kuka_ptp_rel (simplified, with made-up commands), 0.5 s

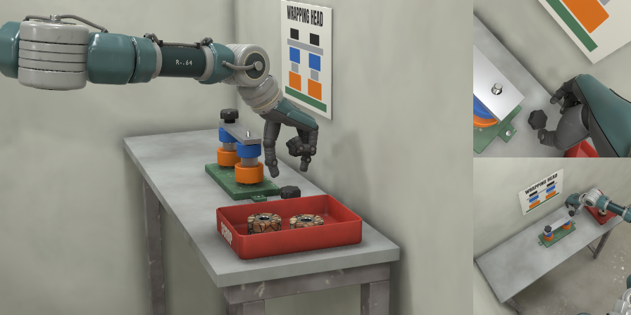R joints 89 84 -98 82 86 -45 7, 538 -532 65, -1 0 -100, 99 -11 -1, 30, tips 15 16 124, 15 78 126, 6 44 74, -10 40 66, -21 39 60. Torso joints 634. Base. Camera -349 -1557 455, 58 77 -26, 79 -61 -3

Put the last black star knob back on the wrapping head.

PTP_REL {A1 -1.69, A2 -0.64, A3 -0.32, A4 -2.23, A5 4.96, A6 1.88, A7 -7.01}
GRIP(30.2)
